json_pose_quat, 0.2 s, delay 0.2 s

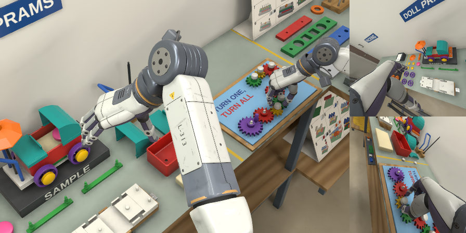R 236 -486 57, 0 0 -100, 100 10 0, 16, tips 15 25 124, 16 67 125, 7 45 64, -10 42 57, -22 41 51. L 625 -2 420, 0 0 -100, -100 0 0, 96, tips 15 12 123, 21 -106 124, 4 -106 125, -13 -107 122, -28 -104 102. Base. Camera 484 548 1074, 5 -68 -73, -100 -9 1
{"right": {"position": [0.236, -0.486, 0.057], "rotation": [0.001, 0.672, 0.740, 0.001], "gripper": 0.016, "thumb": [0.015, 0.025, 0.124], "index": [0.016, 0.067, 0.125], "middle": [0.007, 0.045, 0.064], "ring": [-0.010, 0.042, 0.057], "little": [-0.022, 0.041, 0.051]}, "left": {"position": [0.625, -0.002, 0.420], "rotation": [0.000, 0.707, -0.707, 0.000], "gripper": 0.096, "thumb": [0.015, 0.012, 0.123], "index": [0.021, -0.106, 0.124], "middle": [0.004, -0.106, 0.125], "ring": [-0.013, -0.107, 0.122], "little": [-0.028, -0.104, 0.102]}, "base": [0.000, 0.000, 0.000]}

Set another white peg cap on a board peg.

{"right": {"position": [0.283, -0.481, 0.076], "rotation": [-0.001, 0.686, 0.727, 0.002], "gripper": 0.018, "thumb": [0.015, 0.024, 0.124], "index": [0.015, 0.069, 0.125], "middle": [0.006, 0.044, 0.073], "ring": [-0.010, 0.041, 0.062], "little": [-0.021, 0.039, 0.059]}}
